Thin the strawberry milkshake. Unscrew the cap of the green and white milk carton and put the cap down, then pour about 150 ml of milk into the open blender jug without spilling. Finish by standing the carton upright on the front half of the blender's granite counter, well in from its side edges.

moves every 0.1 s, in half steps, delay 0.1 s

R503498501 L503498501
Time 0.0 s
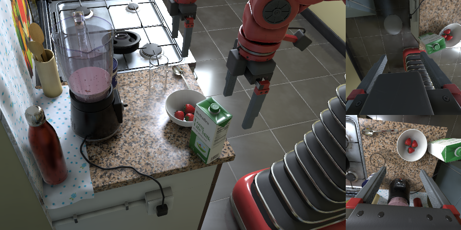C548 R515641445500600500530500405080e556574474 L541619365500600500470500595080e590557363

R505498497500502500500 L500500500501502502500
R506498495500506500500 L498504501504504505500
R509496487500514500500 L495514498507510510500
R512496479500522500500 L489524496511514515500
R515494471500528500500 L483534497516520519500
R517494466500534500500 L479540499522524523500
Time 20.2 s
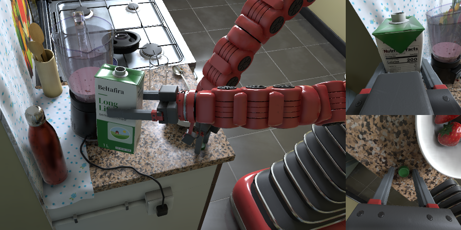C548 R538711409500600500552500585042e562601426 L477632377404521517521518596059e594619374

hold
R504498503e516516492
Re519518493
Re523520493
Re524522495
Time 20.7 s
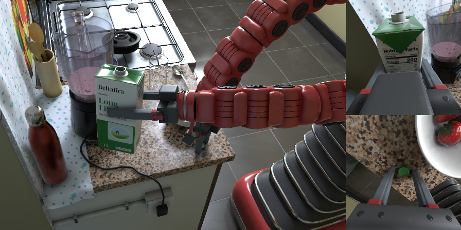C548 R539711409501600500552500585042e565602424 L477632377404521517521519596059e594618374

Re523526493
Re523528493
Re525528497
Re524532495
R504498503e526534499
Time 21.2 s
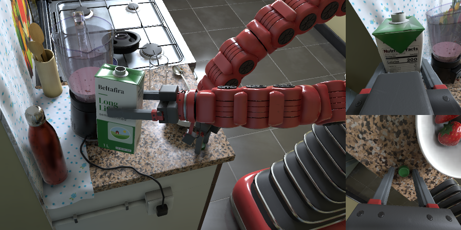C548 R538711409500600500552500586042e571606423 L477632377404521517521519596059e594618374

Re528538503
Re524538504
Re520544506
Re519544513
R501498502e517546518
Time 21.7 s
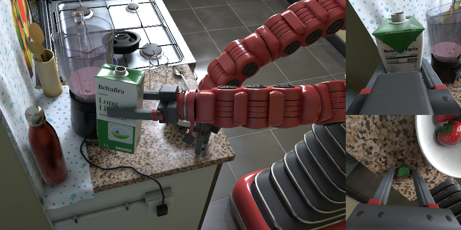C548 R539711409500600500552500585042e577612424 L477632377404521517521519596059e594618374

Re513544523
Re505546524
R504496503498502501500e503544530
R505494502e501534526 L497486504496496502500
R506490504 L484472508488492503500e479474503
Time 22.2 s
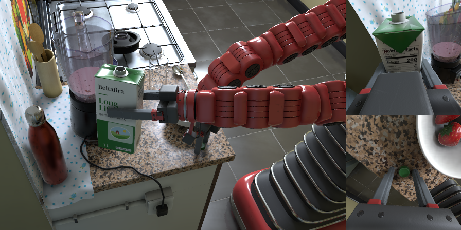C548 R538711408500600500552500585042e580622428 L477632377404521517521519596059e594619374

R504480503500500500500 L474460514482492504500e468450497
R502464504 L472460520482492504500
R499452503e493490512 L475462518482492504500
R496434506499500503500e497484521 L480466518481492502500
R489420510500500504500e496472520 L481464516480492500500
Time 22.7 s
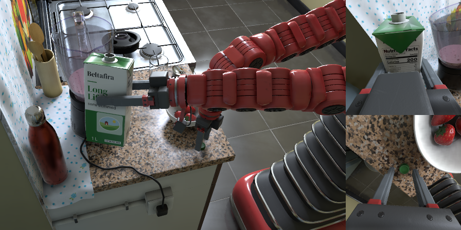C548 R538705408500600500552500585042e581622431 L471626379402519508514530594059e588606373

R481408520499500507500e485470529 L476458520478492501500
R470402530500500509500e468480550 L473452522477492502500
R459408550501500511500e457494578 L469454528477494502500
R451422571500502513500e449500585 L469454532475494503500
R443436586499502516500e459502592 L470456536475496503500
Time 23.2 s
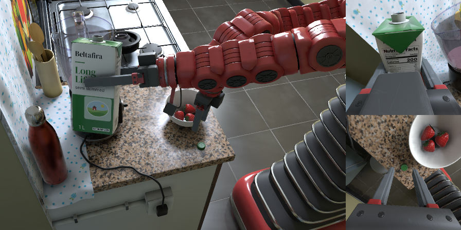C548 R532685412492600500551504586042e578617443 L464619383402519499508546588059e578586382

R440448599497502517500 L473454541474498506500
R436452609498500519500 L476460542473498504500
R434452610497500521500 L477462546473500504500
R435454607497500521500e480498591 L479468545475500503500
R438456608499502521500e483502583 L482472542477500502500
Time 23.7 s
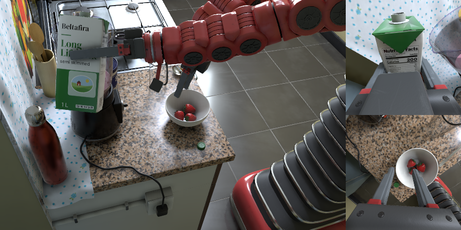C548 R517672434477597498550513586042e571616466 L456611392401516494506564577059e570577396

R438454608499502521500e486502579 L487476533481498502500
R438456608499500521500e490500573 L493482523486498502500e490504522
R439454606499500521500e494496571 L501486513490498502500e493508519
R439454601499500521500
R446456592499500521500 L504490500
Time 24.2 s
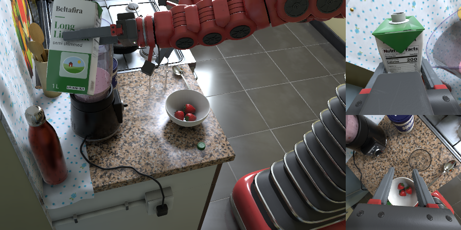C548 R502662459462592497547522585042e568616485 L452608399401514492505573568059e566576404

R455462578498500519500
R470472554498500514500e496504529 Le496510497
R482480533500500509500e493506514
R493488514501500506500e496508502 L506492499
hold
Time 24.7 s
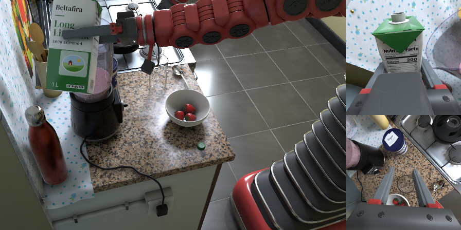C548 R492655475451587496545529585042e568615496 L452608400401514491505574568059e566576404

R503496501 L507494501498502501500
hold
L506492499
hold
hold
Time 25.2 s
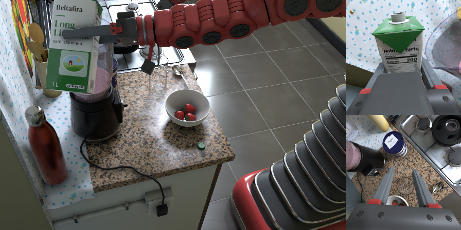C548 R491655476450586497544529585042e568615497 L452608400401514492505574567059e566576404

R505496497
R505494496 L509492496
R505494496
hold
hold
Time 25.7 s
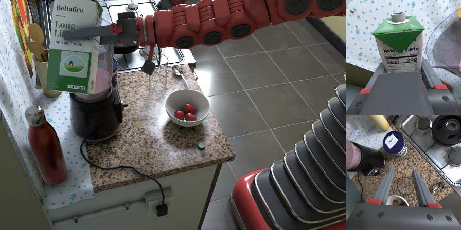C548 R491655476450586497544529585042e568615496 L453608399401515492505574567059e566575404

hold
L506492499494500501500
L506490499488500503500
L506488499479498503500
L506488499471498505500
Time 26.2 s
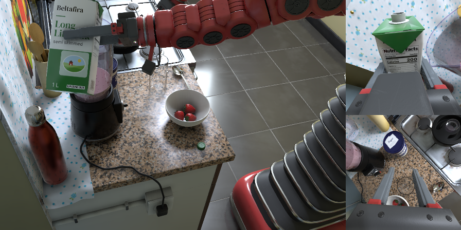C548 R491655476450586497544529585042e568615496 L453607399401514492505576565059e566575404

L506490499467500504500
L505494496464500503500
L504496494464500503500
R504496498 L505498491462500504500
L507498490462500504500
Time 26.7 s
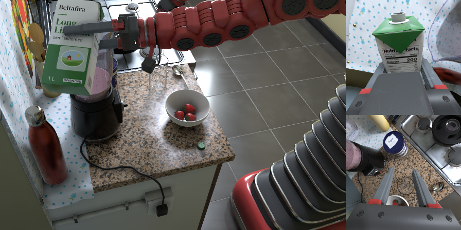C548 R491655476450586497544529585042e568615496 L453607398401509488503590544059e566577406

L506498493462500504500
L506496493464500503500
L504494494467500504500
L505490496473500504500
L505490497481500502500
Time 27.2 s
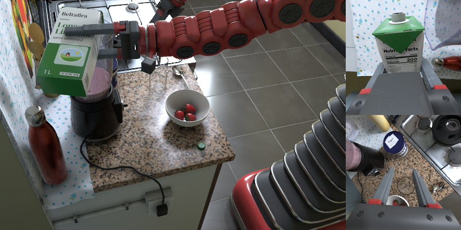C548 R491655476450586497544529585042e568615496 L453608397401503486501599516059e565581406

L505492497
hold
hold
hold
hold
